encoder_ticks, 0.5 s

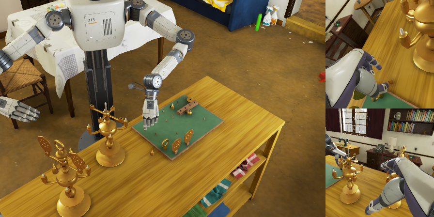R joints 32 63 -14 69 130 -76 -40, 550 -425 1178, 2 69 -72, 79 44 44, 96, tips 15 -12 123, 21 106 124, 4 106 125, -13 107 122, -28 104 102. L joints 77 33 -96 89 54 -46 49, 629 78 1008, -2 -7 -100, -93 37 0, 22, tips 15 -21 124, 15 -73 126, 6 -43 74, -10 -40 66, -22 -38 59. Torso joints 844. Base. Camera 1721 -324 2156, -68 31 -66, 38 93 4
2408,2769,1890,2835,3522,1181,1589,96,15,-12,123,21,106,124,4,106,125,-13,107,122,-28,104,102,2924,2427,961,3058,2665,1519,2610,22,15,-21,124,15,-73,126,6,-43,74,-10,-40,66,-22,-38,59,844,0,0,2048

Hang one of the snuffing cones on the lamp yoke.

2408,2770,1890,2836,3522,1181,1589,96,15,-12,123,21,106,124,4,106,125,-13,107,122,-28,104,102,2836,2333,919,2810,2667,1663,2497,22,15,-21,124,15,-73,126,6,-43,74,-10,-40,66,-21,-39,59,844,0,0,2048
